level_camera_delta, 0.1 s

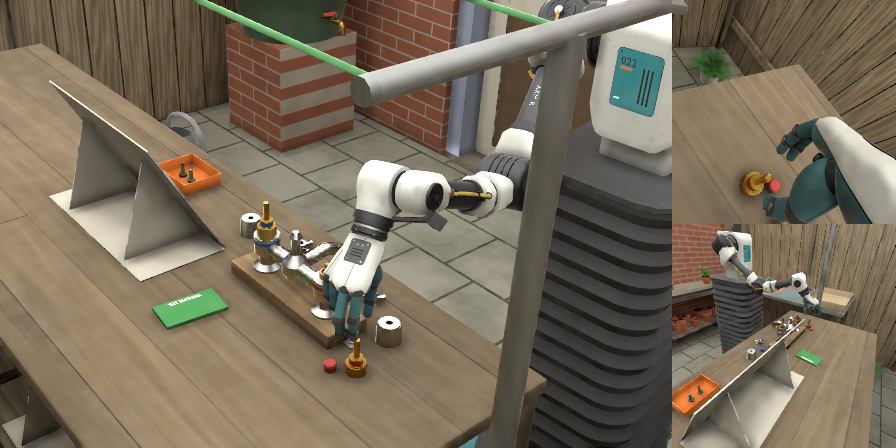R 54 845 1121, 0 100 0, -47 0 -88, 49, tips 15 15 124, 24 79 126, 6 79 125, -10 40 66, -21 39 60. Base. Camera 949, 1 51 86, 100 -2 0

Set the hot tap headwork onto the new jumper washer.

R500506499500500500501t500500500i500500500m500500500r500500500l499500500 B500500500
